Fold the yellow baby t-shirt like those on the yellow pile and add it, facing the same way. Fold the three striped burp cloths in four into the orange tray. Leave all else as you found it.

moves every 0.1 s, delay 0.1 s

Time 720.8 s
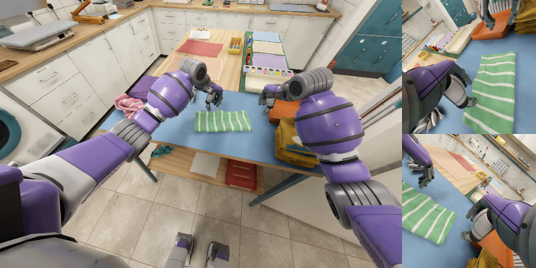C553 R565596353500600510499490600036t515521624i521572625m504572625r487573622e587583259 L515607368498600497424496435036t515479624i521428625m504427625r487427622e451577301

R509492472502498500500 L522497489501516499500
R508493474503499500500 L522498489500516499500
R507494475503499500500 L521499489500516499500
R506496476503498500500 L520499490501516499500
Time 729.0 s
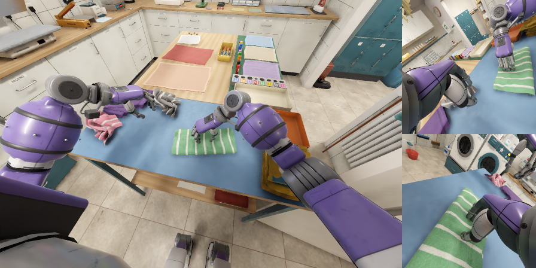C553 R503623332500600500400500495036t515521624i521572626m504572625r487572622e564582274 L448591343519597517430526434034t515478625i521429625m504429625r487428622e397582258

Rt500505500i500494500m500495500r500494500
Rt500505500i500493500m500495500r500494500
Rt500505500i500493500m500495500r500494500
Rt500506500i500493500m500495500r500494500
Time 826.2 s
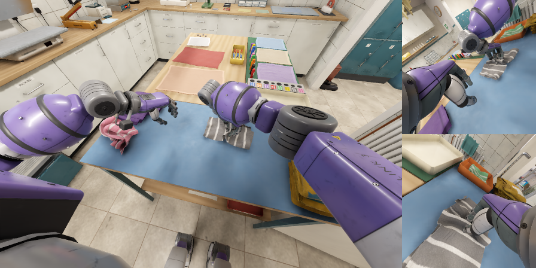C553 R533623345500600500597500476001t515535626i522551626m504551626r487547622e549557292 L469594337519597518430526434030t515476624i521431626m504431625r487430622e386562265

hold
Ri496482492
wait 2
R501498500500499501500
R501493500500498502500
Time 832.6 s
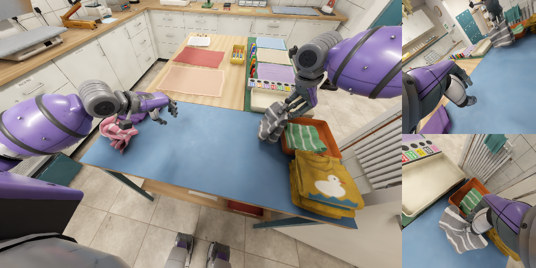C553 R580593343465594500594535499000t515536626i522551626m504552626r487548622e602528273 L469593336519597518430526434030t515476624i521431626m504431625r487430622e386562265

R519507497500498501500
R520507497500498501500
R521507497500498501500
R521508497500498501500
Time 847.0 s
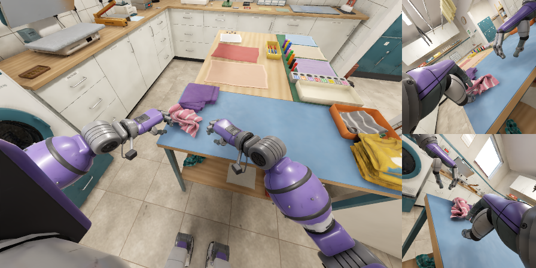C553 R511609327472589537447454571026t515527624i521567625m504567625r487568621e579599234 L465606334529588538446548431021t515471624i521436625m504435625r488434622e386571246

R500501500 L500515501506496496500
L500513500504497497500
L500510500502498498500
L500506501
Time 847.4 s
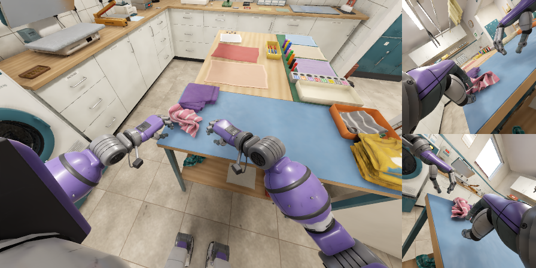C553 R511610327471588537446453570026t515527624i521567625m504567625r487568621e580599234 L465612335531583546453556432022t515472624i521435625m504434626r488434622e392581238

hold
L500500500
hold
L501501500
L506504504502500498500
L511507507504500497500
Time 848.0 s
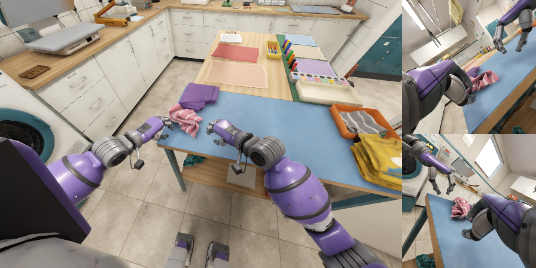C553 R511610327472588537446453570026t515527624i521567625m504567625r487568621e580599234 L466613335532583546453556432022t515472624i521435625m504434626r488434622e394582238

L513509509505500497500
L513509509505500497500
L513510509505500496500
L512509509505500496500
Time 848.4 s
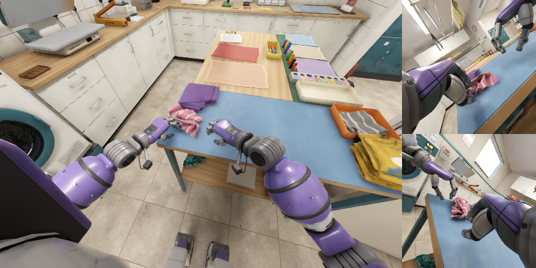C553 R511610327472588537446453570026t515527624i521567625m504567625r487568621e580599234 L470616338535578551455562436022t515472624i521435625m504434626r488434622e399587239

L512509510504500497500
L511508510503500498500
L509506509
L506503508
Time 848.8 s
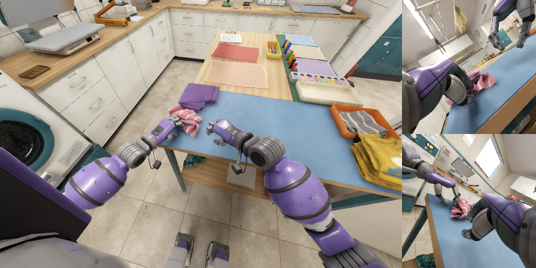C553 R511610327472588537446453570026t515527624i521567625m504567625r487568621e580599234 L476619343539574556458568439022t515472624i521435625m504434626r488434622e404592242

L505501507
L505501507
L504501507t501500500
L504501507
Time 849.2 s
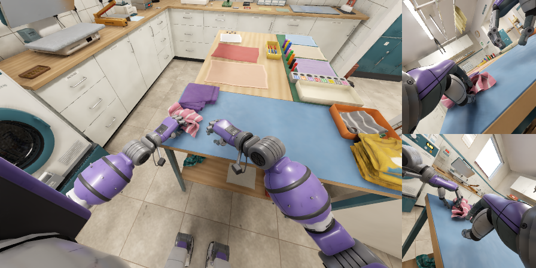C553 R511610327472588537446453570026t515527624i521567625m504567625r487568621e580599234 L478620346539573556459568440022t515471624i521435625m504434626r488434622e407593245

hold
Lt500501500
hold
Lt500502501
Lt500499501i500502501m500503500r500503500
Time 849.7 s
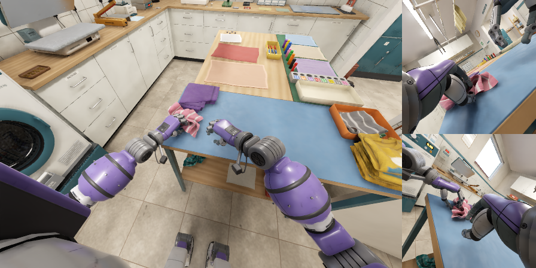C553 R511610327471588537446453570026t515527624i521567625m504567625r487568621e580599234 L479620348539573556458568440021t515471624i521435625m504434626r488434622e408594246

L501501502t500496500i500504500m500506499r500505500
L501502503t500495500i500505500m500506500r500505500
L501502503t500495500i500506500m500505500r500505500
L500501503t500496500i500505500m500505500r500505500
L500501502t500495500i500506500m500505500r500505500
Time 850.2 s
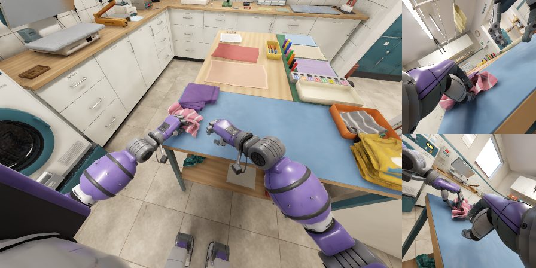C553 R511610327472588537446453570026t515527624i521567625m504567625r487568621e580599234 L479621349539573556458568440010t516466625i521441626m504441625r487440622e408594247

L500502501t499495500i500506500m500505500r500505500
L500502500t499495500i500506500m500505500r500505500
L500502500t500494500i500507499m500505500r500505500
L499502500t500493500i500508498m500506500r500505500
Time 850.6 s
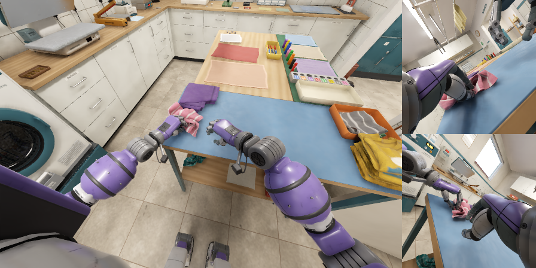C553 R511610327471588537446453570026t515527624i521567625m504567625r487568621e580599234 L479622349539573556458568440000t515462625i522445627m504447626r487447622e408594248

L499502500m500506500r500506500
Lt501487495i498511496m501505497
L500503500t502476491i497518493m501510495
Lt503467486i497522490m501512493
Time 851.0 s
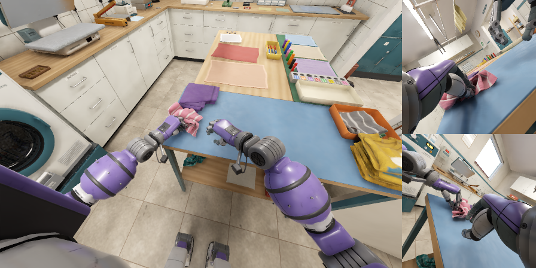C553 R511610327471588537446453570026t515527624i521567625m504567625r487568621e580599234 L479622349539573556459568440000t514460626i522447627m504449627r487453622e408594248

hold
hold
Lm503511495
hold
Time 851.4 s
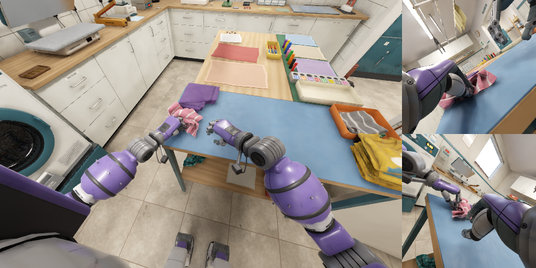C553 R511610327471588537446453570026t515527624i521567625m504567625r487568621e580599234 L479622349539573556459568440000t512458625i521450626m501450626r487453622e408594248

Li498518492
hold
hold
hold
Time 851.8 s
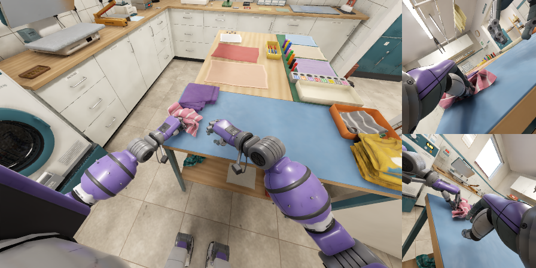C553 R511610327471588537446453570026t515527624i521567625m504567625r487568621e580599234 L479622349539573556458568440000t512457625i522452625m501450627r487453622e408594248

hold
R497501502501497501500 L499498500500499501500
R495502505502493502500 L498496500499498501500
R493502507502492502500 L498494500498498501500
R493502508502492502500 L497493500498498501500
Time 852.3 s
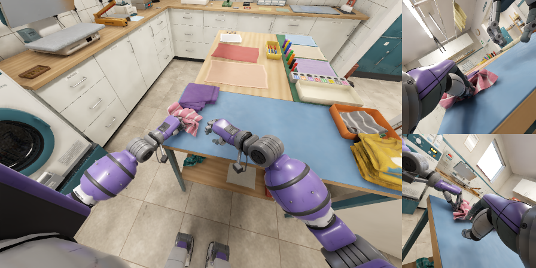C553 R509610328467587536442451565026t515527624i521567625m504567625r487568621e582597237 L479621349537575556459567438000t512457625i522453625m501450627r487453622e409595247

R490502508502492503500 L495494499498498501500
R491503509503492503500 L495494498498498501500
R491503509503492503500 L494495498
R491503510502492502500 L494494499499499501500
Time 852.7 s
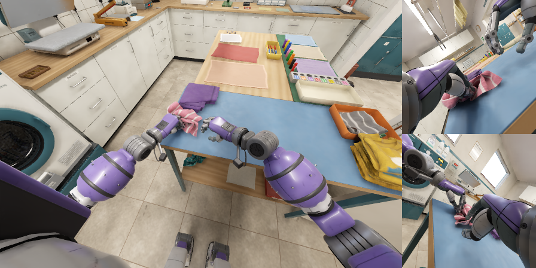C553 R505611332459584535437446556026t515526624i521567625m504567625r487568621e584593244 L476618348534576555460564435000t512457625i522452625m501450627r487453622e408594245

R491502509502492502500 L493496499498498502500
R491502508502492502500 L494497499498498501500
R493503507502493503500 L494498499499498501500
R494502506502493503500 L495499499499499501500
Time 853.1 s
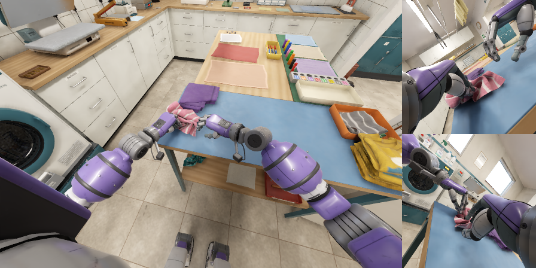C553 R501612335453582533433443547026t515526624i521567625m504567625r487568621e585590251 L474617348532578554460562433000t512457625i522452625m501450627r487453622e408594244

R497500504 L497499499
hold
R500500500
hold
R499500501500499499500t500502500i500498500m500497500r500498500
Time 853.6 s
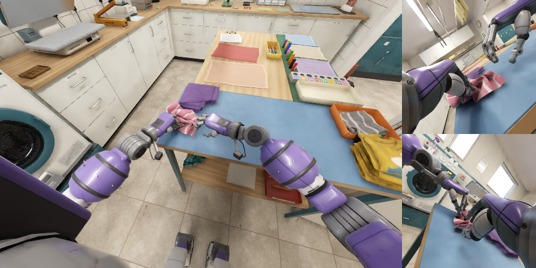C553 R500612336450581532432441544026t515526624i521567625m504567625r487568621e584589252 L473617348531579553460561432000t512457625i522452625m501450627r487453622e407594244

R496501503499496498500i500499500m500499500r500496500
R492501506497492496500t501510498i500495499m500497499
R490502508497491494500t500503500i500497500m500497500
R490501509497491494500t500507498i500496499m500497499
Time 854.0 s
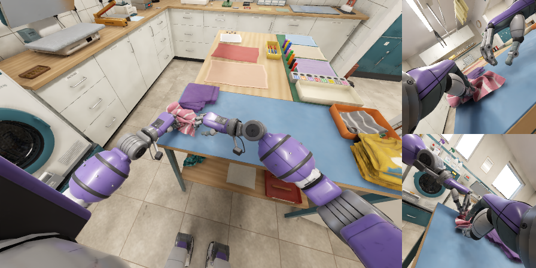C553 R497613338452584525425446538016t516533623i521563625m504564625r487564621e581587259 L473617348531579553460562432000t512457625i522452625m501450627r487453622e407594244

R490502508497491494500t499497501i500501500m500499500
R490502507497491495500t500503500i500498500m500499500
R492505505498494497500t501510497i500494499m500497499
R495508503t500499500i500501500m500500501
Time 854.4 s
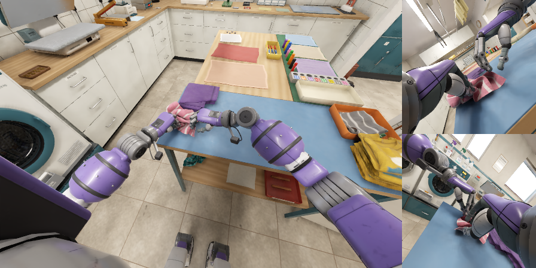C553 R493614341456588516417453531010t516536623i521561625m504562625r487564621e576584267 L473617348531579553460562432000t512457625i522452625m501450627r487453622e407594244

R496509502t499495502i500502501
R495509502t499492502m500502501
R495509502
R496509501t500499500
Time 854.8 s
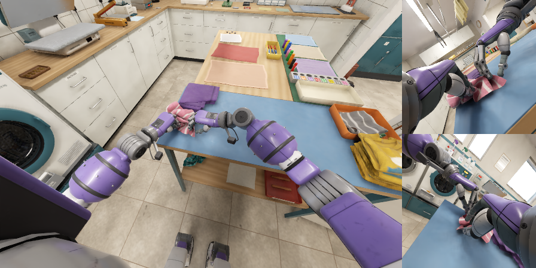C553 R491618342456588516417453531016t515531624i521563626m504563625r487564621e573585267 L473617348531579553460562432000t512457625i522452625m501450627r487453622e407594244

R496509501
R496509501
R497505501
R499502501
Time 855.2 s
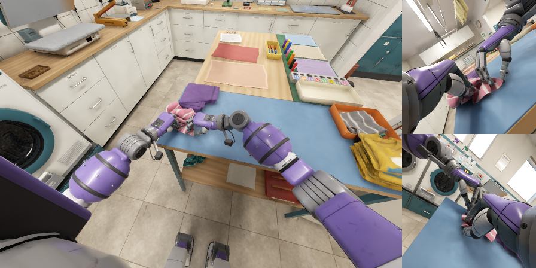C553 R490621342456588516418453531016t515532624i521563626m504563625r487564621e571586267 L473617348531579553460562432000t512457625i522452625m501450627r487453622e407594244

hold
hold
R498501501500500498500t500501501i500497500m500497500r500498500e502496504
R497502501499500496500t500503501i500494500m500495500r500495500
R497503501498500495500t500503500m500495500
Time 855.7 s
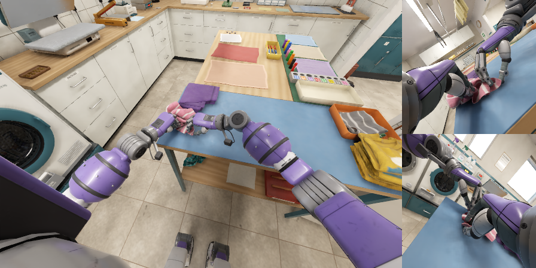C553 R490621342457589516417454531015t515533624i521562626m504562625r487563621e571585268 L473617348531579553460562432000t512457625i522452625m501450627r487453622e407594244

R497503501498500495500t500504500i500494500m500495500r500495500
R496502501499500496500t500504500i500494500m500495500r500495500
R496502500499500496500i500494500m500495500r500495500
Rt500503500i500493499m500494499r500495500
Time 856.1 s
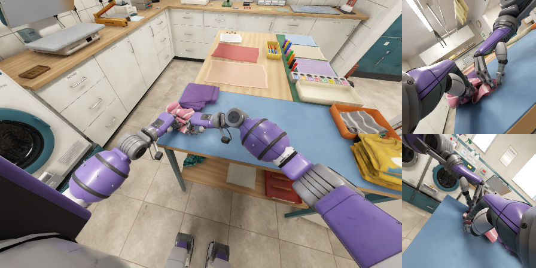C553 R489622343463592514414460532001t515539624i521555626m504556626r487557621e570583271 L473617348531579553460562432000t512457625i522452625m501450627r487453622e407594244

Rt500503500i500493498m500494500r500495500
Rt500504500m500495500r500495500
R500502500t500501500i500496499m500499500r500495500
Rt501511496i499490497m501496498
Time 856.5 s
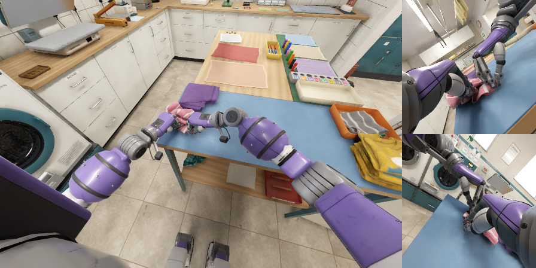C553 R488622343465593514413462532000t515540625i522552626m504551626r487551622e570582271 L473617348531579553460562432000t512457625i522452625m501450627r487453622e407594244

Rt502521491i498485494m501493496
Rt503527488i497482492m501491495
hold
hold
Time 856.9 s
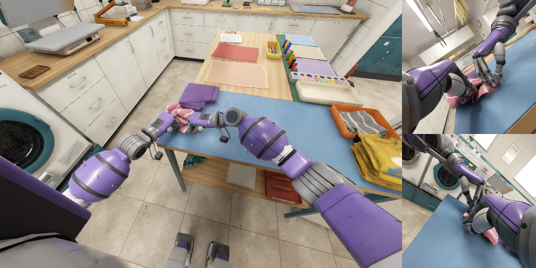C553 R488622343465593514413462532000t515542624i523550626m504550626r487547622e570582271 L473617347531579553460562432000t512457625i522452625m501450627r487453622e407594244

R502497499499501500500t503526488i496483492 L500496500
R504492498499503501500 L500492500499500501500
R506487498500505502500 L500489500
R507485497500505502500 L500488499499500501500
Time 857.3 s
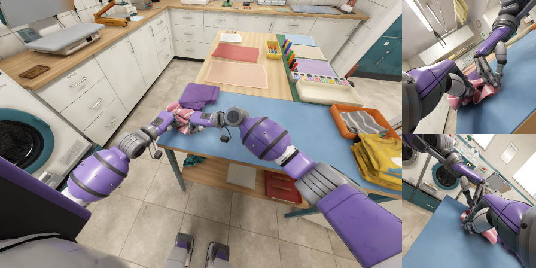C553 R490619342464592514415462536000t515543624i523550626m504550626r487547622e573582270 L473614347530579552460561432000t512457625i522452625m501450627r487453622e406593244

R508484497500505502500 L500486499498500501500
R509483497500505502500 L500485499
R510483497500505502500 L500484500499501501500
R510482498500504502500 L500484500499501501500
